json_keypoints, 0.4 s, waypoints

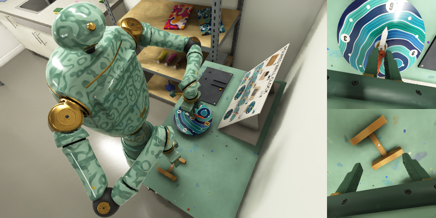R 354 -156 99, -2 -1 -100, -87 50 1, 80. L 372 97 93, 1 0 -100, 17 99 0, 14. Base. Camera 571 -381 903, -35 46 -82, 91 38 -18
{"right": {"points": [356.2, -155.4, 218.6, 397.9, -181.2, 98.1, 310.8, -131.2, 99.1]}, "left": {"points": [371.6, 97.2, 212.8, 375.2, 113.7, 92.8, 369.6, 80.5, 92.8]}, "base": [0.0, 0.0, 0.000]}

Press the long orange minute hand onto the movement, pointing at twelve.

{"left": {"points": [371.2, 97.2, 203.5, 373.6, 107.0, 83.5, 370.4, 87.3, 83.5]}, "base": [0.2, 0.1, 0.000]}
